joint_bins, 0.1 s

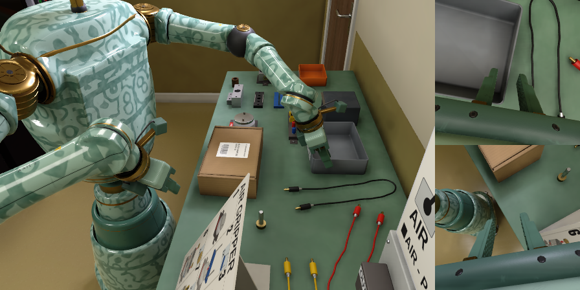R joints 63 68 -54 125 -105 87 -62, 391 -204 172, 3 53 -85, 100 -4 0, 40. L joints 88 16 -99 59 -138 78 49, 674 152 57, 40 13 -90, 32 -95 0, 32. Torso joints 336. Base. Camera 748 -612 642, -39 71 -58, 90 43 -7

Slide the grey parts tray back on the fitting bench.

128 128 128 128 128 128 128 93 136 140 127 151 129 135 127 79 128 128 128 128
